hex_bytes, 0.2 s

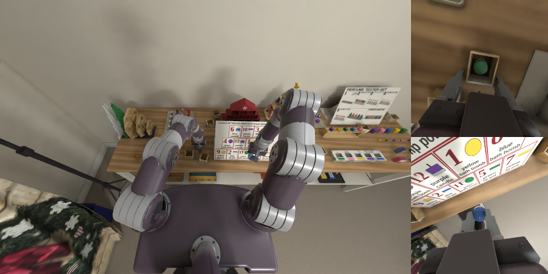R 288 771 358, 0 100 0, 97 0 -25, 28. L -50 907 512, 0 99 17, 100 0 -1, 72. Base. Head 0 57. Camera 937, 0 84 54, 100 0 0

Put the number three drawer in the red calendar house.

800800800800800800FFF7FA7FA809800800800AA0800800800800800
